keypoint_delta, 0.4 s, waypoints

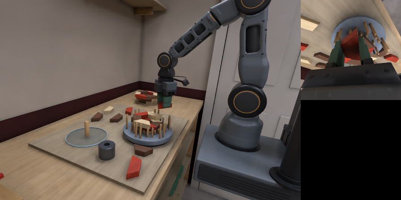R 76 226 725, 0 100 0, 51 0 -86, 33. Base. Camera 373, 2 29 96, 100 -7 0

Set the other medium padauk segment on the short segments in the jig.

R472517419514501467484500526 B500500500
